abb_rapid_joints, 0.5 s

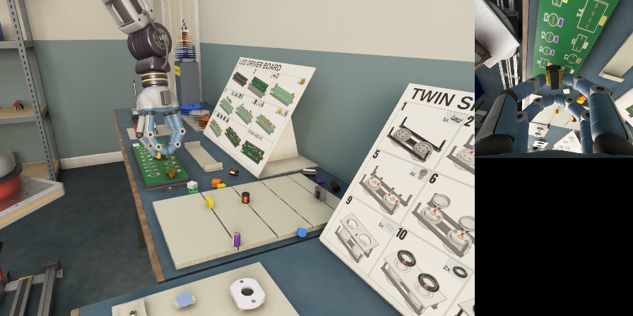R joints 37 18 133 -29 36 16, 554 -283 80, -22 -19 -96, 86 -50 -10, 21, tips 18 -17 147, 18 19 146, -18 6 142, -18 -6 142. Torso joints 361. Base. Camera -45 -692 339, 87 32 -37, 35 -94 0
MoveAbsJ [37.3,18.3,132.7,-28.8,35.9,16.4], vmax, fine, tool0;
g_MoveTo 20.5;
Set_thumb [18.2,-17.3,146.7];
Set_index [18.4,19.2,146.4];
Set_middle [-18.4,6.0,142.0];
Set_ring [-18.4,-6.0,142.2];
Set_torso [360.6];
Set_base [0.0,0.0,0.0];

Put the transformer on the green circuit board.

MoveAbsJ [28.2,22.4,127.6,-23.2,36.1,37.3], vmax, fine, tool0;
g_MoveTo 5.7;
Set_thumb [18.1,-4.3,141.7];
Set_index [18.4,1.3,140.5];
Set_middle [-18.4,3.3,141.2];
Set_ring [-18.4,-2.1,140.3];
